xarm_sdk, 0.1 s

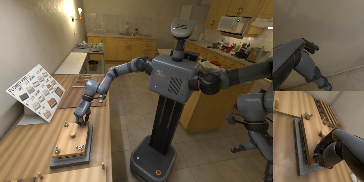R 535 -318 956, 1 1 -100, 99 14 1, 7, tips 13 35 123, 24 56 124, 6 61 125, -13 42 57. L 380 444 1115, -1 0 -100, -50 -87 1, 96, tips 17 13 122, 29 -106 123, 6 -107 125, -18 -107 121. Camera 839 222 1548, -72 -45 -53, -57 82 8
right.set_servo_cartesian([534.7, -317.6, 955.6, 179.4, -0.5, 98.2])
right.set_gripper_position(59)
right.move_thumb(13.0, 34.9, 122.7)
right.move_index(24.3, 55.6, 123.5)
right.move_middle(5.6, 60.6, 125.1)
right.move_ring(-13.5, 42.3, 56.8)
left.set_servo_cartesian([379.5, 443.7, 1115.1, 179.5, 0.3, -30.1])
left.set_gripper_position(850)
left.move_thumb(16.9, 12.6, 122.0)
left.move_index(29.1, -106.0, 123.5)
left.move_middle(5.6, -106.9, 124.6)
left.move_ring(-18.0, -107.0, 121.0)

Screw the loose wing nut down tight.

right.set_servo_cartesian([533.8, -319.1, 955.5, 179.6, -0.5, 100.1])
right.set_gripper_position(0)
right.move_thumb(22.4, 65.0, 108.7)
right.move_index(23.5, 44.7, 118.9)
right.move_middle(5.6, 40.9, 115.0)
right.move_ring(-13.4, 42.5, 56.7)
left.set_servo_cartesian([379.1, 442.9, 1115.7, 179.5, 0.3, -30.1])
